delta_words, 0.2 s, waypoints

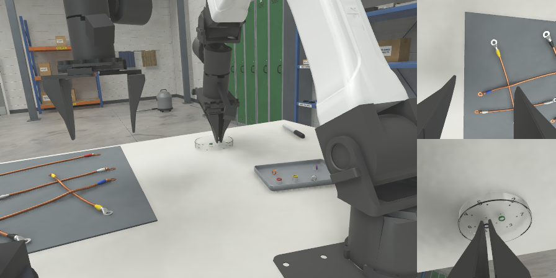R 14 171 653, -10 94 33, -95 0 -31, 7. L -148 78 388, 1 100 -1, -96 1 -29, 75. Camera 1042, -1 26 97, 100 6 0

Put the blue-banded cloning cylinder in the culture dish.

R down 1 tipaway 0 close 7 L right 0
